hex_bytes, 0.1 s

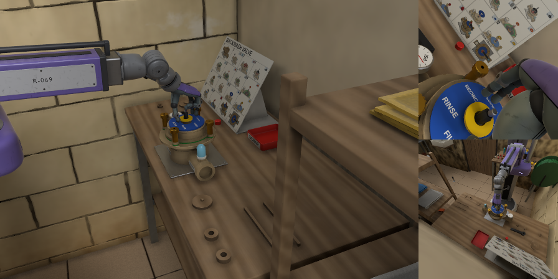R -97 535 1130, 0 100 -1, 73 0 69, 55, tips 15 12 122, 24 82 123, 6 82 123, -9 31 78, -18 32 70. Base. Camera 694, -2 49 87, 100 4 0

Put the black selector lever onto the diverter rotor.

8A487A771803801855692800800800800800800800800800800800800800800800800800800
